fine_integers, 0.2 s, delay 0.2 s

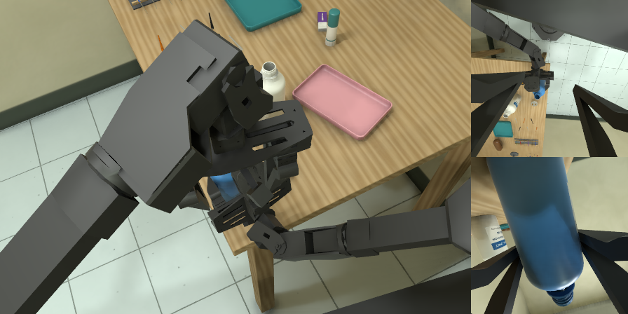R 463 64 83, 94 27 -23, -27 96 1, 62. L 276 74 352, 2 -1 -100, 0 100 -1, 66. Camera 58 99 772, 53 -7 -85, -27 -96 -8
46301,6380,8307,-2450,17939,2007,6179,27631,7350,35219,-4,31193,-85,6600

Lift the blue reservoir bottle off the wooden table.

46332,6429,8470,-2549,17998,1925,5579,27640,7336,35226,-5,31187,-92,6600
